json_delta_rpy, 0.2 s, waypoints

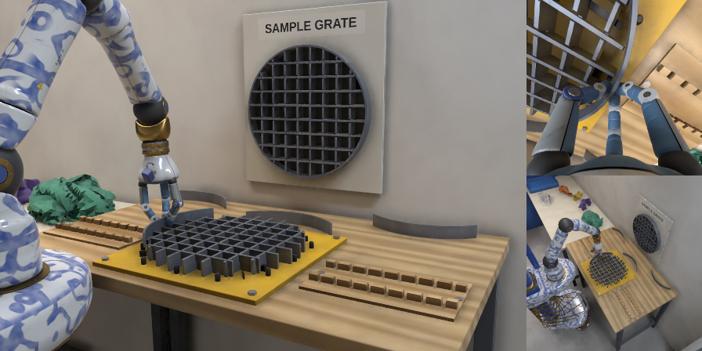R 472 25 47, -1 -9 -100, 1 100 -9, 1, tips 0 -12 146, 5 3 145, -5 3 145. Base. Camera -370 -757 354, 84 52 -18, 52 -85 -2

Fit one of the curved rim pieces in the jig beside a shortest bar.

{"arm": {"position": {"x": -0.8, "y": 0.9, "z": -9.8}, "rotation": {"roll": -0.1, "pitch": -0.1, "yaw": 0.0}, "grip": 0.06, "thumb": {"thumb_x": 0.0, "thumb_y": 15.9, "thumb_z": -9.6}, "index": {"index_x": -20.1, "index_y": -11.8, "index_z": -15.8}, "middle": {"middle_x": 19.2, "middle_y": -11.6, "middle_z": -15.0}}, "base": {"forward": 0.0, "left": 0.1, "turn_left": 0.0}}
